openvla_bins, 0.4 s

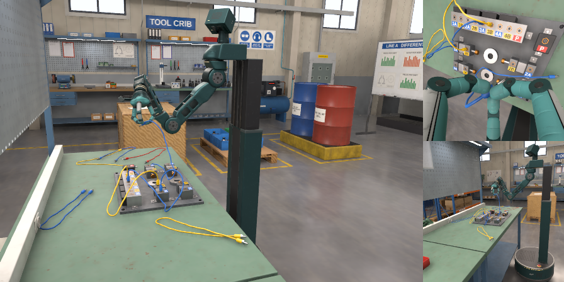R -319 -76 1495, 11 98 -15, 1 15 99, 5, tips 0 -14 137, 3 2 131, -13 8 138. Base. Camera 1414, 2 -97 -24

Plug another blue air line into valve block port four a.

121 153 193 135 138 110 0 128 128 128 128 128 128 128 128 128 128 128 128
